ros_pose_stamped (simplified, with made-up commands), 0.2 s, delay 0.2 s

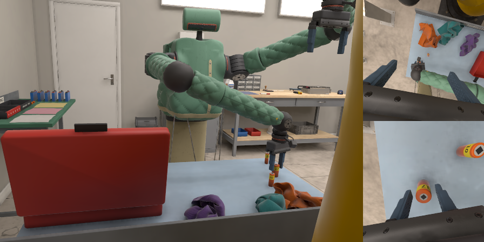R 609 237 46, 0 0 -100, 33 -95 0, 50. L 805 238 552, 0 0 -100, 0 -100 0, 110. Base. Camera 1623 -450 504, -95 23 -22, 22 97 4
right_pose: {position: {x: 0.6087, y: 0.2368, z: 0.0460}, orientation: {x: -0.986, y: -0.166, z: 0.001, w: 0.001}}
right_gripper: {position: 0.0497}
left_pose: {position: {x: 0.8055, y: 0.2375, z: 0.5523}, orientation: {x: -1.000, y: 0.000, z: 0.001, w: 0.000}}
left_gripper: {position: 0.1100}
base: {forward: 0.0000, left: 0.0000, turn_left: 0.000}

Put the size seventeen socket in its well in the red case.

right_pose: {position: {x: 0.6085, y: 0.2365, z: 0.0457}, orientation: {x: -0.986, y: -0.166, z: 0.000, w: 0.001}}
right_gripper: {position: 0.0097}
left_pose: {position: {x: 0.8056, y: 0.2374, z: 0.5522}, orientation: {x: -1.000, y: 0.000, z: 0.001, w: 0.001}}
